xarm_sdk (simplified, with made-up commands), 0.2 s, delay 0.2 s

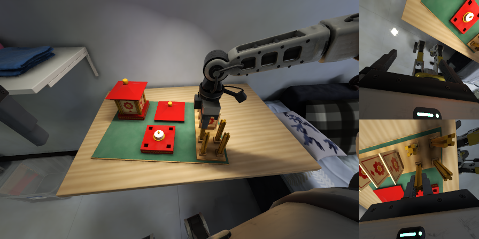R 387 -218 890, 0 0 -100, -93 37 0, 16. L 287 186 1089, 0 0 -100, 0 -100 0, 110. Base. Head -19 46. Camera 116 -27 1236, 66 -23 -72, -33 -94 0
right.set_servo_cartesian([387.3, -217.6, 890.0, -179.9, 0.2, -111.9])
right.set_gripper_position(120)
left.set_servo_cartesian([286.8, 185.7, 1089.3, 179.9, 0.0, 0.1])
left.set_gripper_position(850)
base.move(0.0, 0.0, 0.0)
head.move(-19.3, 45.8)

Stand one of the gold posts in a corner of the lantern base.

right.set_servo_cartesian([423.3, -163.3, 913.3, -179.9, 0.0, -111.9])
right.set_gripper_position(0)
left.set_servo_cartesian([287.0, 185.8, 1089.2, 179.9, 0.0, 0.1])
base.move(-0.1, 0.0, 0.0)
